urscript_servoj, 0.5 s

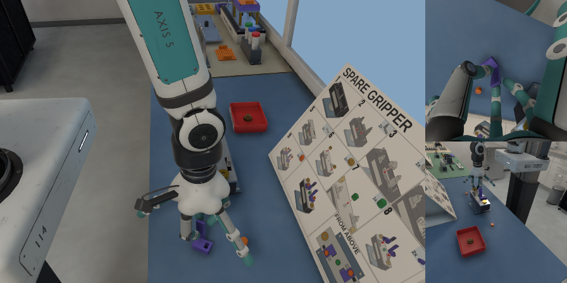R joints -14 23 143 1 14 -47, 359 79 53, 0 0 -100, 49 87 0, 26, tips 0 -21 147, 113 -36 129, 12 17 146, -13 17 147, -112 -37 130. Torso joints 760. Camera 364 -261 548, 4 77 -64, 100 -6 0
servoj([-0.2531, 0.3945, 2.5013, 0.0119, 0.2426, -0.8197])
rq_move(213)
set_thumb([0.000, -0.021, 0.147])
set_index([0.113, -0.036, 0.129])
set_middle([0.012, 0.017, 0.146])
set_ring([-0.013, 0.017, 0.147])
set_little([-0.112, -0.037, 0.130])
set_torso([0.760])

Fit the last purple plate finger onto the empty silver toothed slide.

servoj([-0.2541, 0.4112, 2.4979, 0.0130, 0.2286, -0.8202])
rq_move(222)
set_thumb([0.000, -0.017, 0.147])
set_middle([0.011, 0.015, 0.147])
set_ring([-0.010, 0.014, 0.147])
